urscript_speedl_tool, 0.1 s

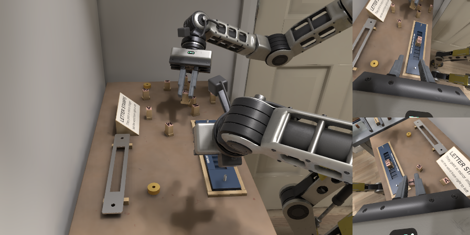R 34 372 750, -15 68 -72, -98 -1 19, 17. L 86 362 496, -6 69 72, 100 0 9, 40. Base. Camera 468, 1 51 86, 100 -2 0

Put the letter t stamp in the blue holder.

speedl(in_tool([0.144, -0.137, 0.156, 0.32, -0.02, -0.25]), a=5) # right
rq_move(222) # right
speedl(in_tool([-0.016, -0.008, -0.021, 0.00, 0.00, 0.00]), a=5) # left
rq_move(162) # left
set_base([0.000, 0.000, 0.00])
